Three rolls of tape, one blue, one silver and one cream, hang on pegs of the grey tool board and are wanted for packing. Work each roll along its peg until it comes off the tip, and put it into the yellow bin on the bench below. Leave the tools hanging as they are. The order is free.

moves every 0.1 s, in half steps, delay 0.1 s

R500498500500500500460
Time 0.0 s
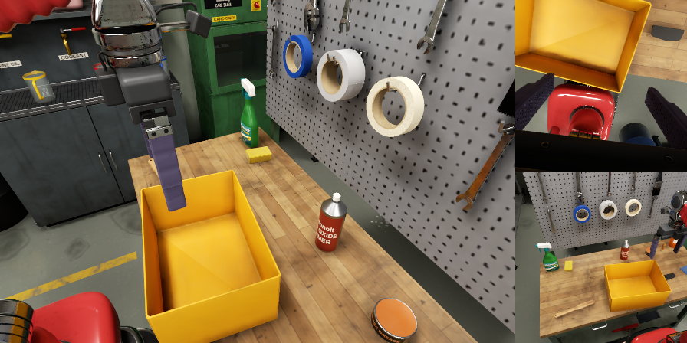C538 R463569335500600500544500410128

R500498502500500500460
R501498504500498500460
R508498519504494497500
R519500541509488493500
R525500554516486488460
R527498558520484483460
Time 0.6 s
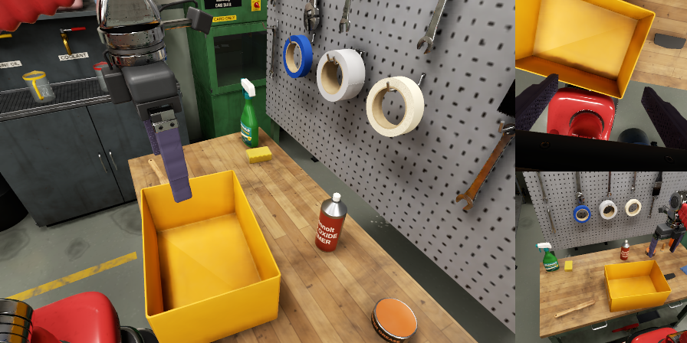C538 R465569341503600505549503413108

R527496558525484479460
R527496558529484478460
R527496558529486476462
R527494558530488474500
R528494560529488476500
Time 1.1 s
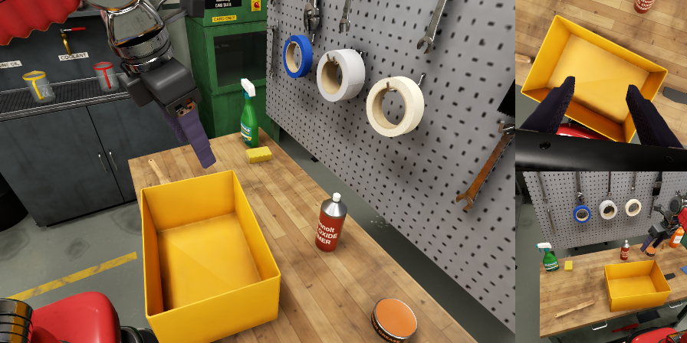C538 R473569357520593530563511423063

R530492562529490476500
R532494565530492474500
R530492566530492474500
R531492571530494474500
R533492573530496472500
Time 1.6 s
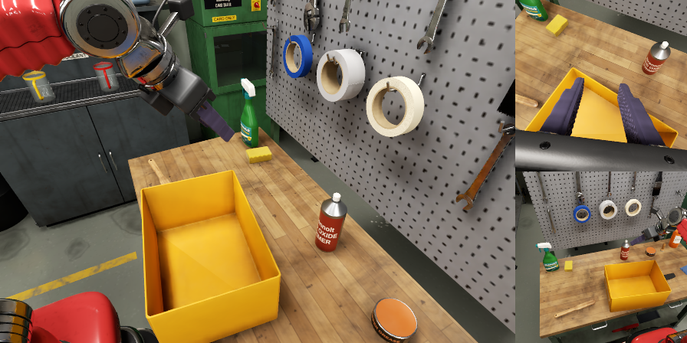C538 R481568375536576555572514432048

R534490575528498471500
R536490577528500471500
R538492582528502471500
R539490584528506471500
R543490586524510471500
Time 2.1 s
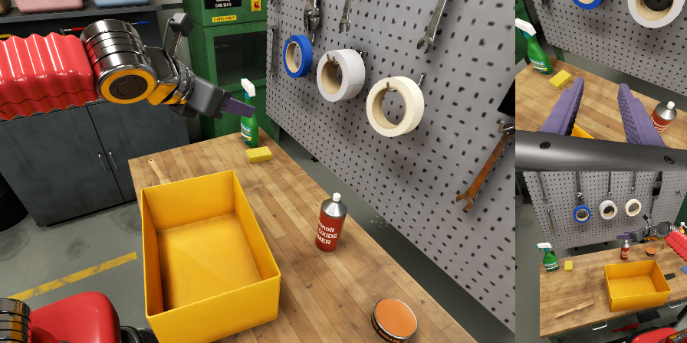C538 R492566396552548571576512436048

R543492586522514473500
R543492586520518472500
R545492587516522474500
R545492589511526475500
R541488586509530475500
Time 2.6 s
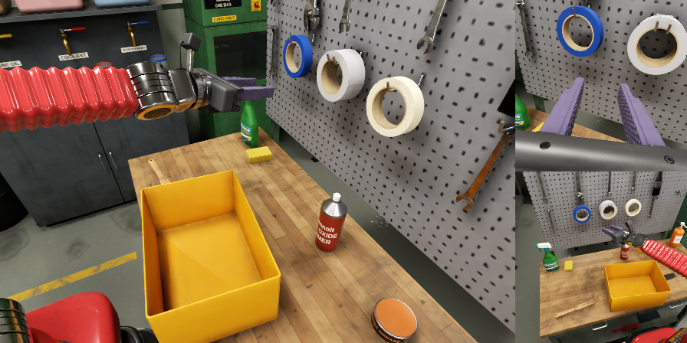C538 R505565420572521566567505426048

R540490582507532479500
R538494580504532482500
R533498569504526486500
R523498552503514492500
R514496530
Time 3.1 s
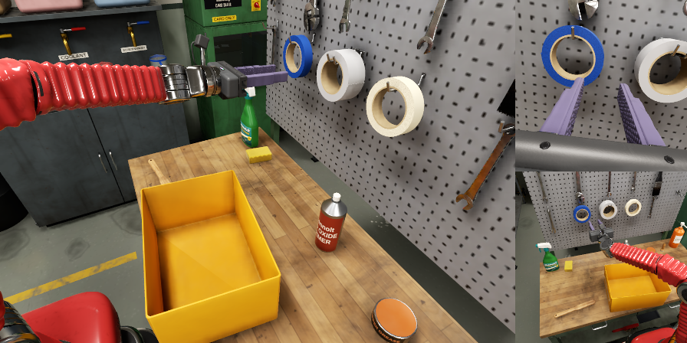C538 R515564440589506545545500411048

R506496513
hold
hold
hold
hold
